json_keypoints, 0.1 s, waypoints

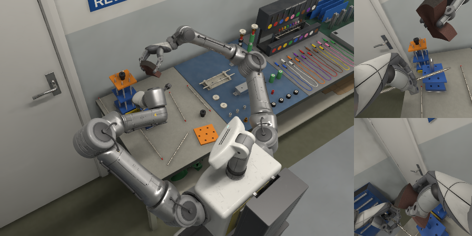R 676 -91 349, -42 76 -50, 88 48 0, 36, tips 13 20 135, 25 73 136, 7 71 136, -11 74 132. L 581 -4 232, 8 -26 -96, -96 -27 0, 0, tips 18 -43 123, 20 -58 124, 7 -49 68, -11 -46 61. Base. Camera -240 538 1362, 47 -42 -78, -65 -76 1
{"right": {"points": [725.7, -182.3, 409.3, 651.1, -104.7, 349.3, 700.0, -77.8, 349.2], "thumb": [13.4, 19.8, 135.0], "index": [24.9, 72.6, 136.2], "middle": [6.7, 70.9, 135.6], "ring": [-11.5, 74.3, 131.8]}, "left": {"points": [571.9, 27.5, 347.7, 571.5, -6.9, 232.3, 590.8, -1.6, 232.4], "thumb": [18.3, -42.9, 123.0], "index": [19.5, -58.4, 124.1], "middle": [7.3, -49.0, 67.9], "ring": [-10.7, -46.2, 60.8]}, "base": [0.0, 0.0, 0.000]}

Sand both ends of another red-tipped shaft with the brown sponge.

{"right": {"points": [726.0, -182.5, 409.0, 658.1, -101.2, 349.1, 694.0, -81.6, 348.9], "thumb": [14.7, 28.2, 134.7], "index": [24.6, 69.4, 135.2], "middle": [6.6, 67.8, 134.6], "ring": [-11.4, 71.2, 130.8]}, "left": {"points": [563.9, -10.7, 280.5, 554.7, -45.3, 165.6, 574.9, -44.7, 165.5], "thumb": [21.3, -71.3, 106.1], "index": [25.4, -32.4, 104.4], "ring": [-10.7, -46.3, 60.7]}, "base": [-0.2, -0.4, 0.000]}
